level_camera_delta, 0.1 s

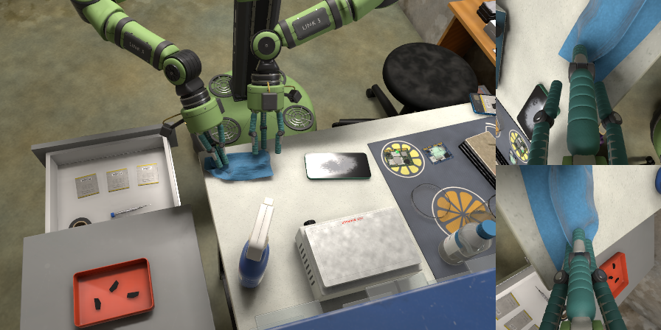R -21 772 469, 37 74 -55, 42 -67 -61, 6. L 82 751 498, 6 75 -66, -90 33 30, 47. Camera 1051, 5 86 51, 100 -5 0

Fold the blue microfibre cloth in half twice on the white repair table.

R500501500500500500494 L502493527503500500500
